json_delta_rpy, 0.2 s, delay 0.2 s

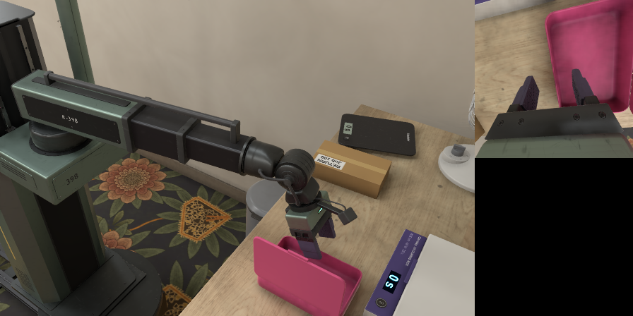R 734 98 913, 41 0 -91, 0 -100 0, 59. Base. Camera 941 -533 1656, -43 65 -63, 83 56 1

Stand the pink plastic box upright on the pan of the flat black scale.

{"arm": {"position": {"x": 0.3, "y": 0.2, "z": -5.4}, "rotation": {"roll": 0.0, "pitch": -0.7, "yaw": 0.0}}}
